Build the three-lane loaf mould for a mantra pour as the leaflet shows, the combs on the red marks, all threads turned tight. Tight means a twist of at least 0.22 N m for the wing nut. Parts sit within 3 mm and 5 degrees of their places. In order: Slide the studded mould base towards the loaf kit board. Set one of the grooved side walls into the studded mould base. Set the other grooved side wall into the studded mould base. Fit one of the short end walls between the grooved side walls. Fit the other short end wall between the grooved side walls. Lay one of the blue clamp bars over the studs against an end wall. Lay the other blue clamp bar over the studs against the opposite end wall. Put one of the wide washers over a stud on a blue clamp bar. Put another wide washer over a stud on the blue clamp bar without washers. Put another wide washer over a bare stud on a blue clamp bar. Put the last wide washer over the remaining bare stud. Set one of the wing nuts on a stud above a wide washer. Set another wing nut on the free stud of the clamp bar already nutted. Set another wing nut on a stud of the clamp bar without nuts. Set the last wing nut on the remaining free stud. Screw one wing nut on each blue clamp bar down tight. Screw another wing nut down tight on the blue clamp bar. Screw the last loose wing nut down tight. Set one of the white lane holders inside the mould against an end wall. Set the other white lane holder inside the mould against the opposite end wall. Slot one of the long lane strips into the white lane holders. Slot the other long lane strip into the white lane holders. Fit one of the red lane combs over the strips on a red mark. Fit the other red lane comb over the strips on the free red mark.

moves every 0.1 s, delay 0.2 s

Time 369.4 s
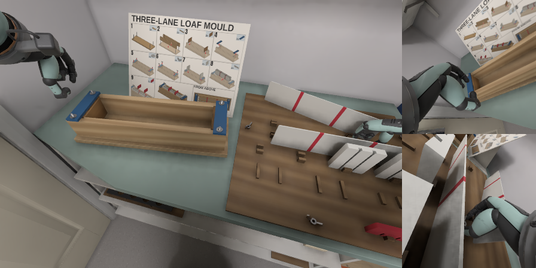C550 R620612336500600500427500568011t513523604i513555605m505537562e626546254 L431554326500600501517501402016t514481590i514441591m506464562e373522261 E500540

Rt500503500i500498500
Rt500505500i500496500
hold
Rt500505500i500495500
Rt500504500i501494500
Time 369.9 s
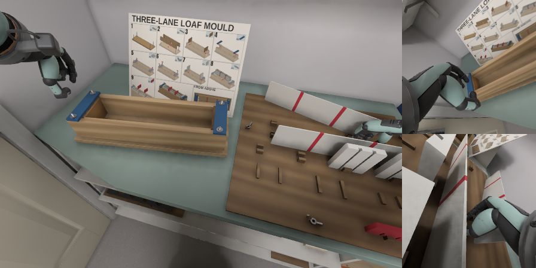C550 R620612336500600500427500568009t513524605i513555605m505537562e627546254 L431554326500600501517501402016t514481590i514441591m506464562e373522261 E500540

Rt500504500i501494500
R501500499500500499500t500502499i501496499
Rt500506498i501492497m500500499
R501500498t501509497i502489496m500500497
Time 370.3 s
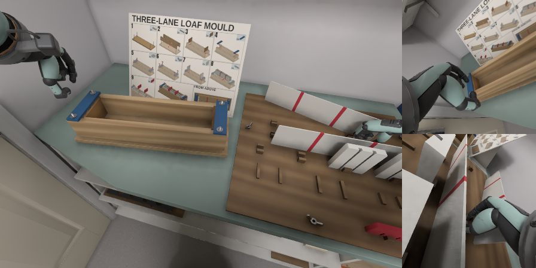C550 R620612336499600500427500568004t513528605i513552606m505537562e627546254 L431554326500600501517501402016t514481590i514441591m506464562e373522261 E500540

R501495498i501490496
R500490498t501510497i501490497m500500497
R499486499m500500497
R499485499
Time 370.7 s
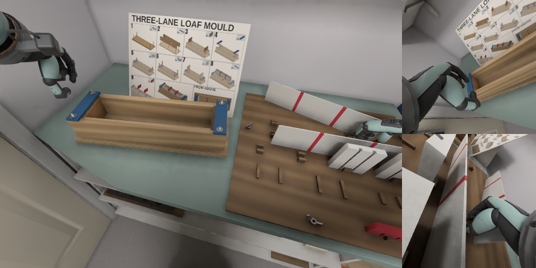C550 R620611336500600500427500568002t513528604i513550605m505537559e627545253 L431554326500600501517501402016t514481590i514441591m506464562e373522261 E500540

R499484499m500500497
R499484499
R500489499
Rm500500498
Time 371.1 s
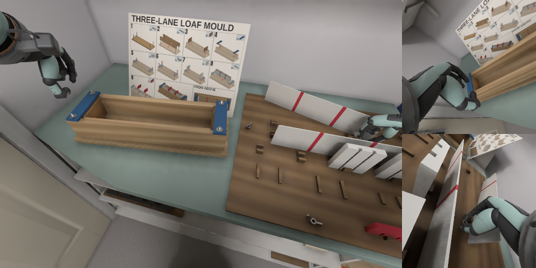C550 R620605336500600500427500568002t513529604i513550606m506537556e627542252 L431554326500600501517501402016t514481590i514441591m506464562e373522261 E500540

hold
hold
R499487499m500501498
R497474499
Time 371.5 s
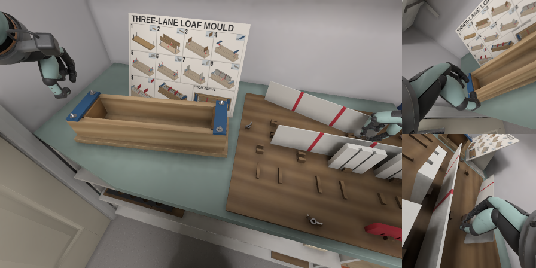C550 R620604336500600500427500568002t513529604i513550606m506537554e627542252 L431554326500600501517501402016t514481590i514441591m506464562e373522261 E500540

R492461500500501500500
R484454502500502500500
R469456506500504500500
R454464509500507501500
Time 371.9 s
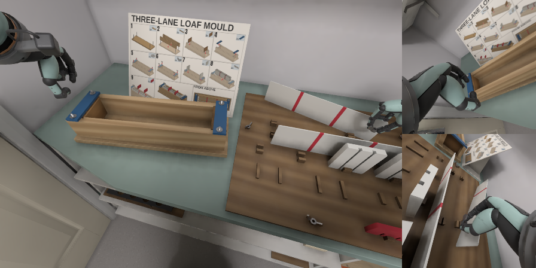C550 R618592336500600500428500569003t513529604i513550606m506538553e627538251 L431554326500600501517501402016t514481590i514441591m506464562e373522261 E500540

R444478512500508501500
R440490513500508500500
R438496513501509500500e492500522
R438498512501509501500e490500525
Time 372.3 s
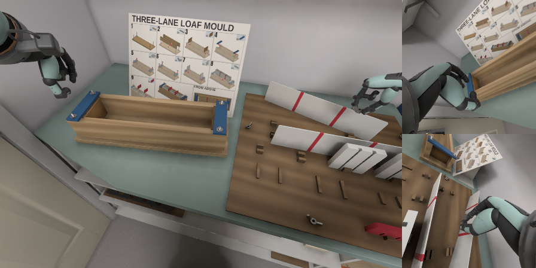C550 R594579342501600500436501577003t513529604i513550606m506538553e625534254 L431554326500600501517501402016t514481590i514441591m506464562e373522261 E500540

R438498512500509501500
R438498513500509501500
R438498512501509501500
R438499512501509501500
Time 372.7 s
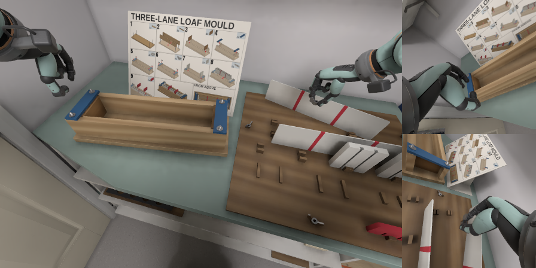C550 R567578347500600500447500585003t513529604i513550606m506538553e619534266 L431553325499600501517501402016t514481590i514441591m506464562e373522260 E500540

R439498513500509500500
R439498513500509500500
R439499512501509501500
R440499512501509501500e454497535
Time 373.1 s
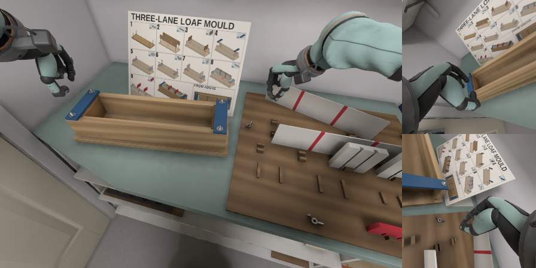C550 R540578353501600500459501591003t513529604i513550606m506538553e606534284 L431553325500600501517501402016t514481590i514441591m506464562e373522260 E500540

R446499511500508501500e454495529
R454501509500507500500
R471508505501505500500
R488513502
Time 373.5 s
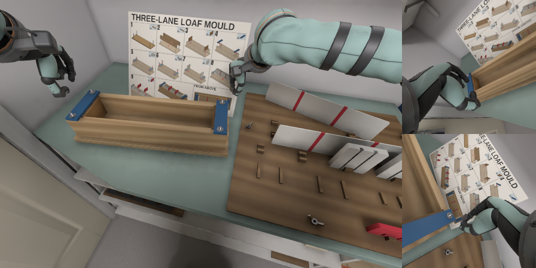C550 R515579359501600500470500596003t513529604i513550606m506538553e586533297 L431554325500600501517501402016t514481590i514441591m506464562e374522260 E500540

R498508500
R502502499
hold
hold
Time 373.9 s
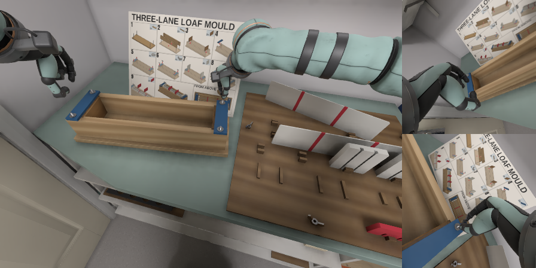C550 R512583359500600501472499596003t513529604i513550606m506538553e583534298 L431554325500600501517501402016t514481590i514441591m506464562e373522260 E500540

hold
hold
hold
hold
hold
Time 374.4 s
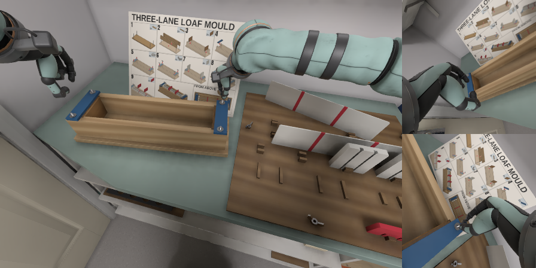C550 R512583359500600501472499596003t513529604i513550606m506538553e583535298 L431554325500600501517501402016t514481590i514441591m506464562e374522260 E500540

hold
hold
R502499499
Rt502510497
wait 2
R501502498
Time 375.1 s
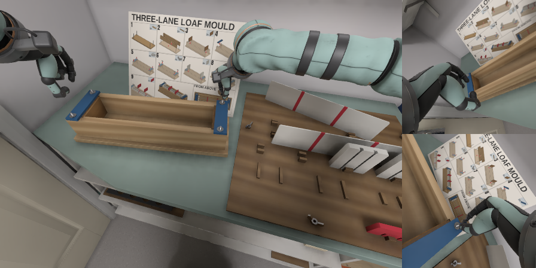C550 R512583359500600501472499596003t513529604i513550606m506538553e583535298 L431554325500600501517501402016t514481590i514441591m506464562e374522260 E500540

R502506498
R502506499
R502504499
R501504498
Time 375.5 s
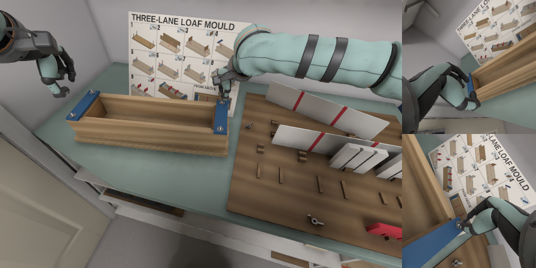C550 R513585359500600501472499596003t514529604i513550606m506538553e584536298 L431554325500600501517501402016t514481590i514441591m506464562e374522260 E500540

R501503498
hold
hold
hold
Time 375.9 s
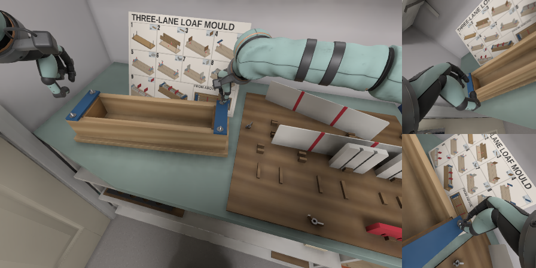C550 R513586359500600501472499596003t514529604i513550606m506538553e584537299 L431554326500600501517501402016t514481590i514441591m506464562e374522260 E500540

R500498498
R500496497
R501499497
R501502498
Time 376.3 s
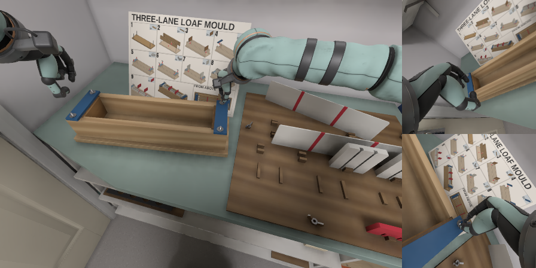C550 R513586359500600501472499596003t514529604i513551606m506538553e584536298 L431554326500600501517501402016t514481590i514441591m506464562e374522260 E500540

hold
hold
hold
R501498499
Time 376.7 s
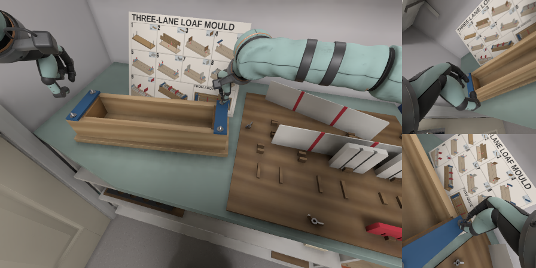C550 R513586359500600501472499596003t514529604i513551606m506538553e584537299 L431554326500600501517501402016t514481590i514441591m506464562e374522260 E500540

R501496499
R501497501
R501499502
R501501500
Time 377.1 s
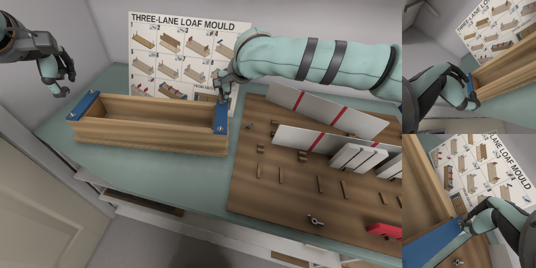C550 R513586359500600501472499596003t514529604i513550606m506538553e584536298 L431554326500600501517501402016t514481590i514441591m506464562e374522260 E500540

R501501499
hold
R501499499
R501499499t500509497
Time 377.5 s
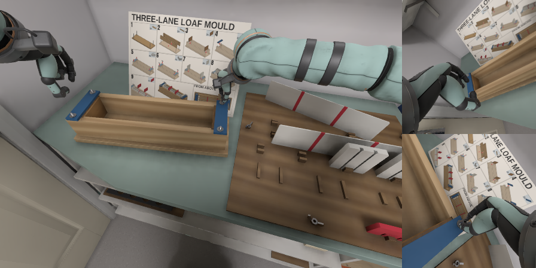C550 R513587360500600501472499596003t514529604i513550606m506538553e584537299 L431554325500600501517501402016t514481590i514441591m506464562e374522260 E500540

hold
R501499499
R501501499
R501502499
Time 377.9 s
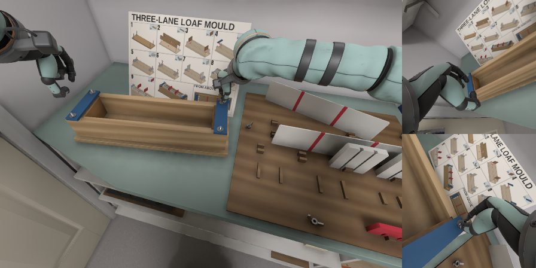C550 R513587360500600501472499596003t514529604i513550606m506538553e584537299 L431554325500600501517501402016t514481590i514441591m506464562e374522260 E500540

R501501499
L501498499
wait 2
Rt499505499i501495499
Rt499500500i500499500
Rt500499500i500501500
Rt500498500i500502500
Rt500498500i500502500
Rt500497500i500503500
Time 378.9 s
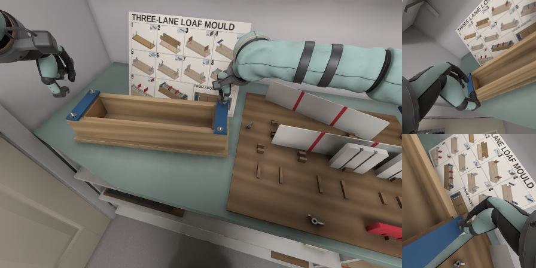C550 R513588360500600501472499596006t515527605i513552606m506538553e584538299 L431554326500600501517501402016t514481590i514441591m506464562e374522260 E500540

Rt499491500i500508500m500498503
Rt498489499i500508499m500499503
Rt498493500m500499506
Rt499498500m500500505
Rm500500505
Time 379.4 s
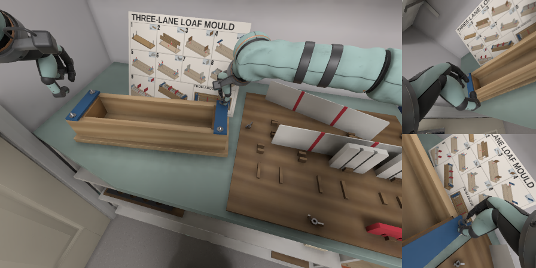C550 R513588360500600501472499596015t514520605i513558606m506537555e584538299 L431554325500600501517501402016t514481590i514441591m506464562e374522260 E500540

Rm500500504
R502493498
R504483497500501500500
R511476491500503500500
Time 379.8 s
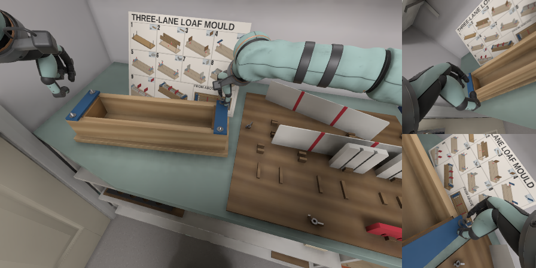C550 R513587360500600501472499596018t513518605i513561605m506536561e584537298 L431554325500600501517501402016t514481590i514441591m506464562e374522260 E500540

R523474482500506500500
R535472475500509500500
R542473469499511500500
R545473467499512500500
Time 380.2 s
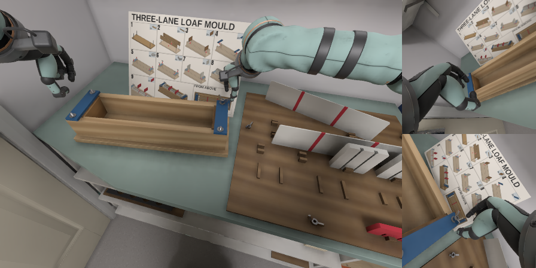C550 R520578355500600501479499598018t513518605i513561605m506536562e593530292 L431554325500600501517501402016t514481590i514441591m506464562e374522260 E500540

R546473467499513500500
R545473467499513500500
R544473467499512500500
R542475469499511499500
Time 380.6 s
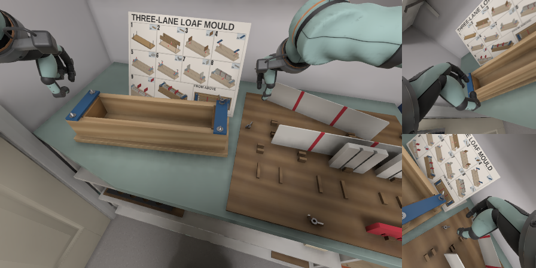C550 R537568343500600501495499600018t513518605i513561605m506536562e604523282 L431554326500600501517501402016t514481590i514441591m506464562e373522260 E500540

R537478473499510499500
R530482479499508500500
R521487485499506500500
R512492490499504499500
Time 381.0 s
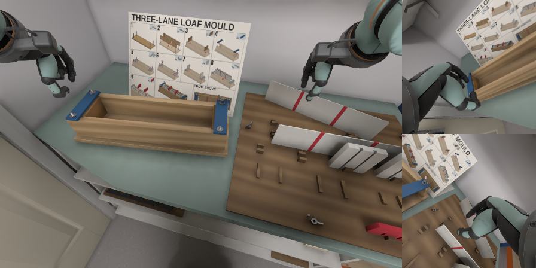C550 R556557329500600501513499599018t513518605i513561605m506536562e617518262 L431554326500600501517501402016t514481590i514441591m506464562e373522260 E500540

hold
hold
hold
hold
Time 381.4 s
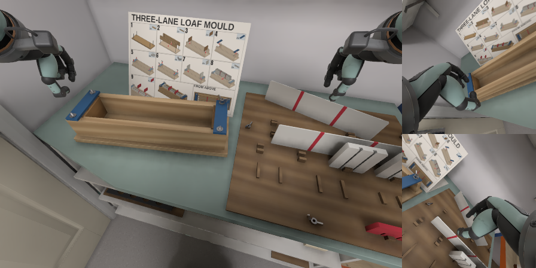C550 R561554326500600500517500598018t513518605i513561605m506536562e618518259 L431554326500600501517501402016t514481590i514441591m506464562e373522261 E500540

Lt500500501i500499502m500500501
Lt501504507i500493509m499499510
Lt501515513i501481513m498488529
Lt501525512i503474510m499469539
Lt501526506i505478504m500451532
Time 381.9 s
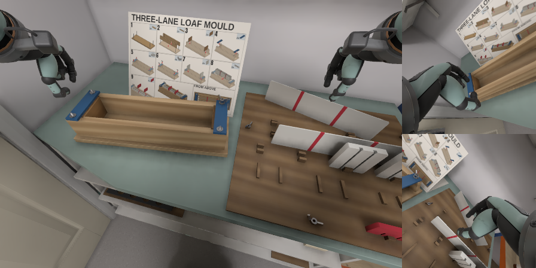C550 R561554326500600500517500598018t513518605i513561605m506536562e618518259 L431554326500600501517501402020t514483594i514437597m505464568e373522260 E500540

Lt498517501i505488500m501461516
Lm502475502
Lm501488500
hold
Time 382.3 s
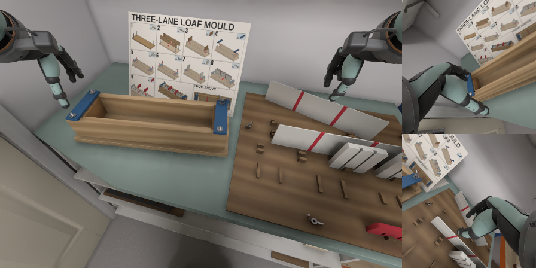C550 R561554326500600500517500598018t513518605i513561605m506536562e618518259 L431554326500600501517501402081t514510603i519411604m505417606e373522260 E500540

Lm500497500
B498495495
B495483482
R504499498500500501500 B491468467
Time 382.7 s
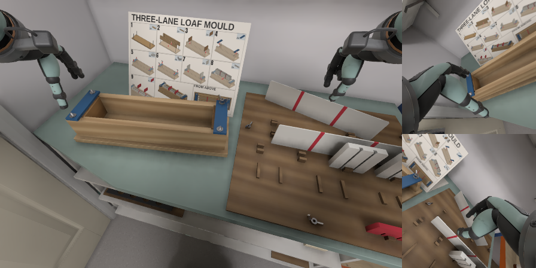C550 R561554326501600500517500598018t513518605i513561605m506536562e619518259 L431554326500600501517501402081t513510603i520411604m505411605e374522260 E500540

B487456456
R511500497 B484449449
B483448447
B484452450
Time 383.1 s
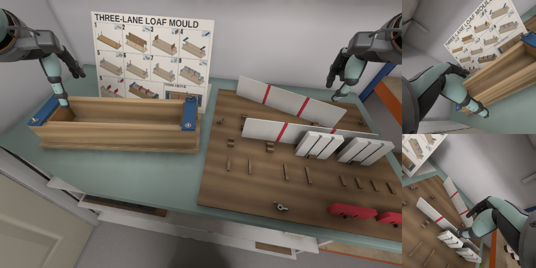C550 R562554325500600500518501598018t513518605i513561605m506536562e619518257 L432554325500600501517501401081t513510603i520411604m505411605e374521260 E500540

B487461459
B492474473
B497488488
hold
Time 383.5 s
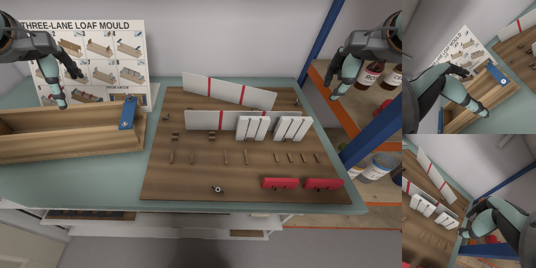C550 R560554326499600500517500598018t513518605i513561605m506536562e613518261 L430553326499600501517501402081t513510603i520411604m505411605e369522260 E500540

hold
hold
hold
hold
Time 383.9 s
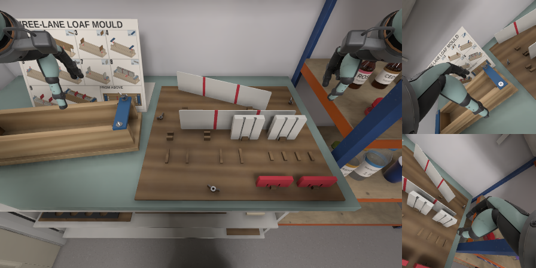C550 R561554326500600499517501598018t513518605i513561605m506536562e619517259 L430554326500600500517500402081t513510603i520411604m505411605e374522260 E500540

hold
hold
hold
hold
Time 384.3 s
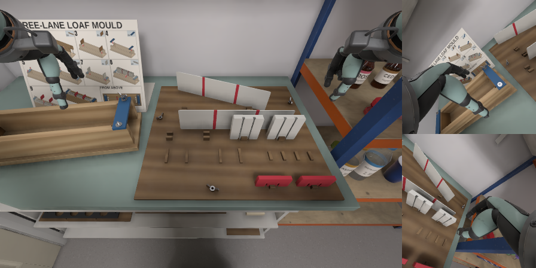C550 R561554326499600500517500598018t513518605i513561605m506536562e618518259 L431553326500600501517501402081t513510603i520411604m505411605e373522261 E500540

L509505497500503500500t500498501i500502501m500503500
L522513494500506500500t500493501i500507501m500508500
L533521492500508500500t500489501i500512501m500512500
L542527491500511500500t500488501i500512500m500512500
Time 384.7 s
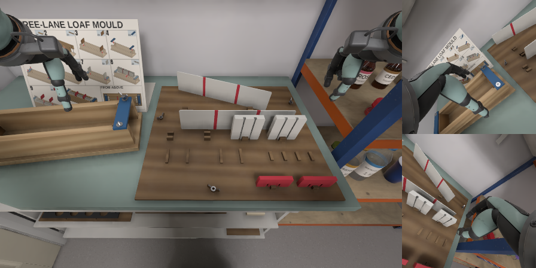C550 R561554326500600500517500598018t513518605i513561605m506536562e618518259 L435557325500600501513501401081t513509604i520414605m505414605e374523263 E500540

L548532489500513500500i500510499m500512500
L551534487500513499500t500494499i500511500m500512500
L551535485500514499500t500497498i500512500m500512500
L551534482500514500500t500493499i500512500m500512500
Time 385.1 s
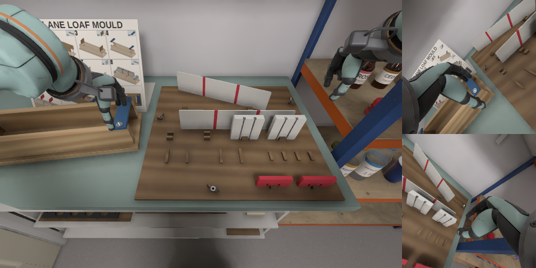C550 R561554326500600500517500598018t513518605i513561605m506536562e618518259 L456571321499600501495501400055t513496605i520428605m505429605e382528277 E500540

L550534479500514500500t500489500i500510500m500507500
L550534478500514499500t500488500i500505500m500505500
L549533476499513499500t500489500i500503500m500503500
L548532474500513499500t500498500i500502500m500503500
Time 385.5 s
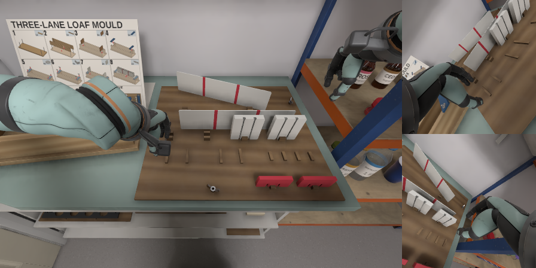C550 R561554326500600500517500598018t513518605i513561605m506536562e618518259 L478587312499600501474500404034t513486605i520441605m505440605e397537293 E500540

L543529476500512499500t499500500
L536526479500510499500t499500500i501500500m501500500
L524522486500507499500t500495499i500502499m500502499
L511517493t500497500i501500500m500500501
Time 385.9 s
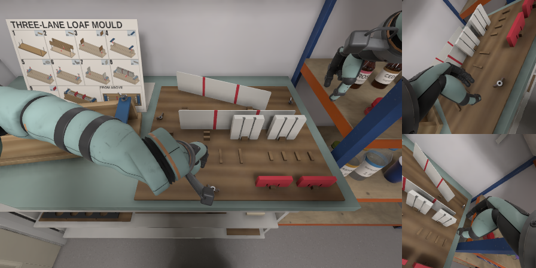C550 R561554326500600500517500598018t513518605i513561605m506536562e618518259 L495599303500600500459500409028t513483605i520443605m505442605e412546300 E500540

L503509497t500497500i500501500m500501500
Lt500494499i500502500m500503499
Lt500499500i500499500m500499500
L499498499i500499500m500499500
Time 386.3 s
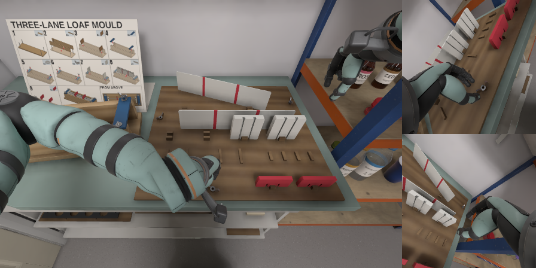C550 R561554326500600500517500598018t513518605i513561605m506536562e618518259 L501606301500600500455500411024t513480604i520443605m506443605e419553302 E500540

hold
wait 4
L498499499
hold
hold
